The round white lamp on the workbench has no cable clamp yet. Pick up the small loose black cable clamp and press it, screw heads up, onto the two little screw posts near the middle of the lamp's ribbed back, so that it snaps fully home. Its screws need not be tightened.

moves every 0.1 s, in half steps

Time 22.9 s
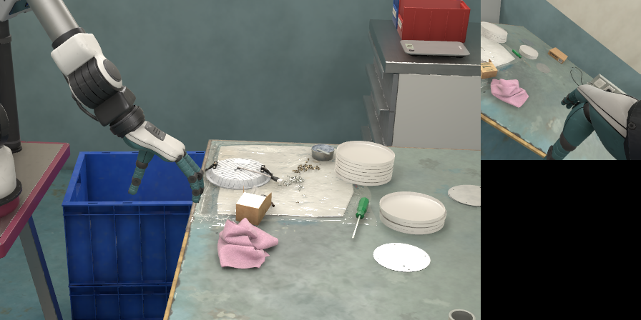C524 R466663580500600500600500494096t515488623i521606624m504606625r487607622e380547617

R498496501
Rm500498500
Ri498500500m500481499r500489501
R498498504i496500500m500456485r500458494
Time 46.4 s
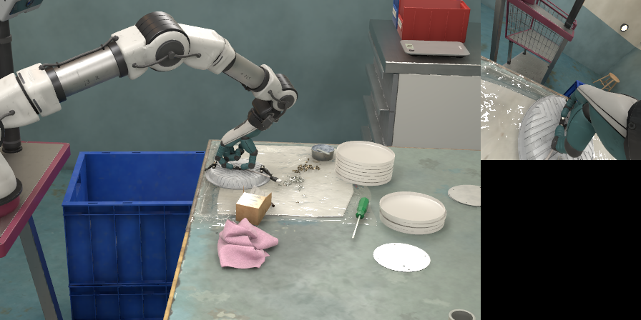C524 R500715717506600496403507524009t517529606i518563608m507544568r490541560e457617666

R502498499493498500500
R502498499491506501500
R502498499491512501500
R500498500489514502500
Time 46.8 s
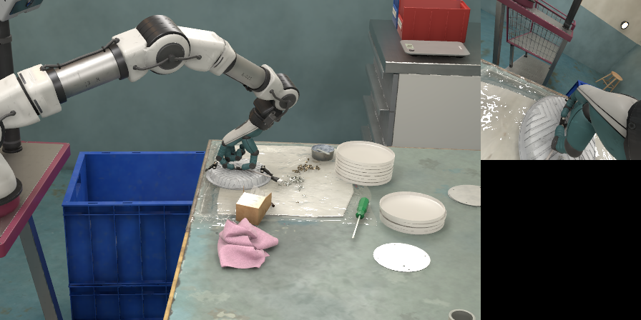C524 R501715716505599490404507526009t517529606i518563608m507544568r490541560e457619668

R498498501489512502500
R497498502488508503500
R495498503486502504500
R495498503485496502500
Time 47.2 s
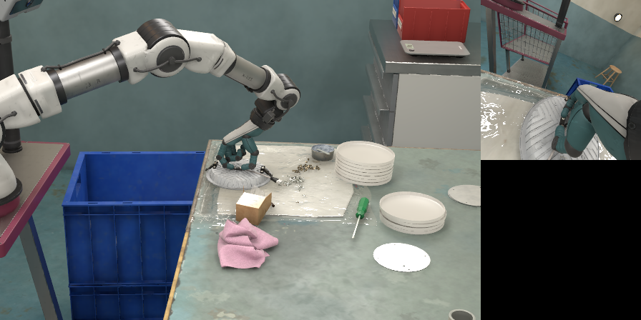C524 R500715716502598481405508531009t517529606i518563608m507544568r490541560e457622671

R497498502483490503500
R498498501481488504500
R499498503480490502500
R501500502480496502500
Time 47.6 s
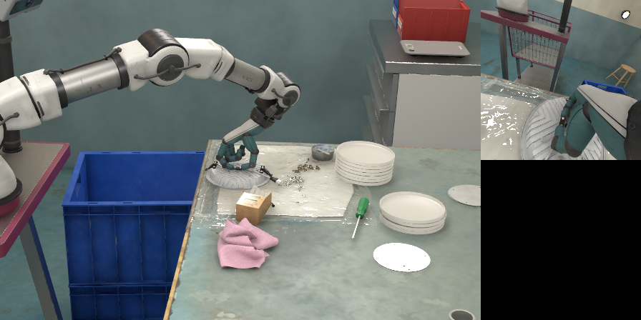C524 R500715716502595469403509523009t518529606i518563608m507544568r490541560e456629678

R501500502487498501500
R498498501492500502500
hold
hold
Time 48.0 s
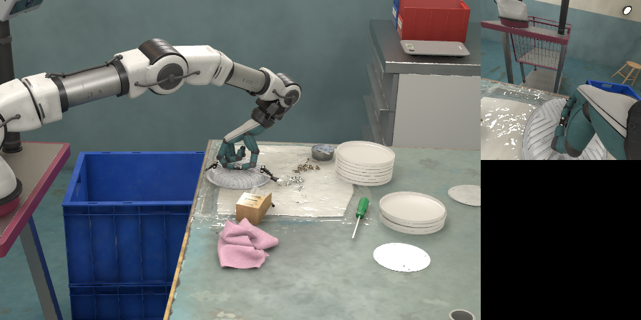C524 R500715716500593463403509522009t517529606i518563607m507544568r490541560e455635681

hold
R497502499
R497504499
R497506499
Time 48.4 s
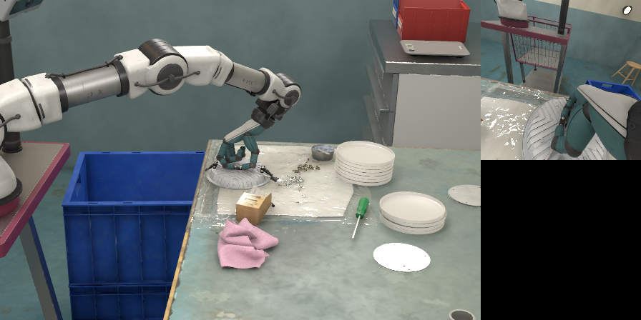C524 R500715716501593463403509522009t518529606i518563607m507544568r490541560e455635681

R497508499
R497508499
hold
R497504499m500500499
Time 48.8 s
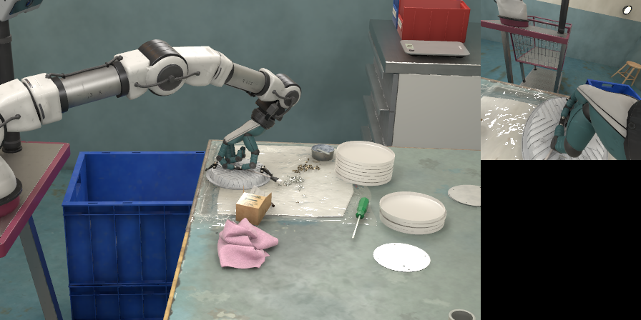C524 R500716716501593463403510522009t518529606i518563607m507544568r490541560e455636681

R497500499t499502500i501497499
R497498499r500501499
R497496499m500500499
R499494498
R499492498
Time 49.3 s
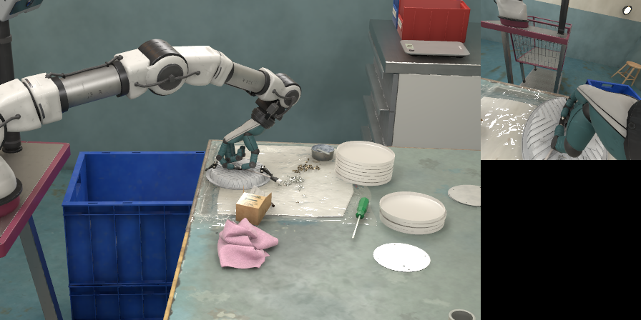C524 R500715716500593463403509522009t518530607i518563607m507544567r490542559e455635681

Rt499501499i500498499
R497492499r500500501
R497494499m500500501
hold
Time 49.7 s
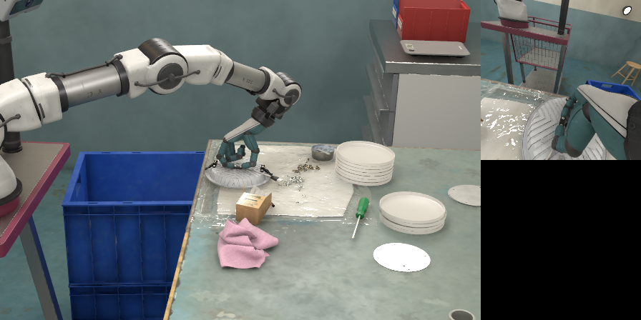C524 R500715716500593463403509522009t517530607i518563607m507544567r490542560e455635681

hold
R497498499t500503498i500495498
R497502499t501506497i501493497m500500498r500500498
R497502499m500500497
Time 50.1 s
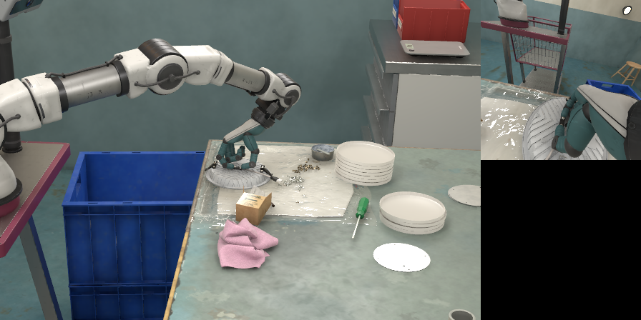C524 R500715716500593463403509522009t517530606i518563607m507544567r490542559e455635681

R499502498t500504498i501495498m500500498
Rt500501499i500498499m500500501r500500501
Rt500499500i500501500m500500502r500500502
Rt500497501i500503500m500500502
hold
